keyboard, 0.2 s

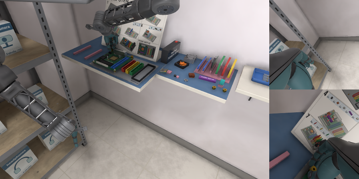R -143 452 933, 0 100 0, 33 0 94, 12, tips 16 34 123, 23 58 124, 6 64 125, -10 40 64. L -307 732 498, 0 100 -1, 34 -1 -94, 96, tips 15 12 123, 21 -106 124, 4 -106 125, -13 -107 122. Camera 1364, 0 64 77, 100 0 0

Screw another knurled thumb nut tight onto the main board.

R> r1 s1 q17 thumb 0 -2 1 index 0 0 1 middle 0 -2 1 ring 0 0 1
